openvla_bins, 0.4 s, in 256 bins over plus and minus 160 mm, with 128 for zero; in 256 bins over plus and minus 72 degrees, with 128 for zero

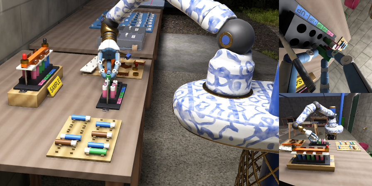R -119 -69 1382, 2 89 -46, 7 -46 -89, 22, tips 0 -28 146, 14 5 151, -13 4 150. Base. Camera 557, 5 -92 -39

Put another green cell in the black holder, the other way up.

128 131 128 128 128 128 12 128 128 128 128 128 128 128 128 128 128 128 128
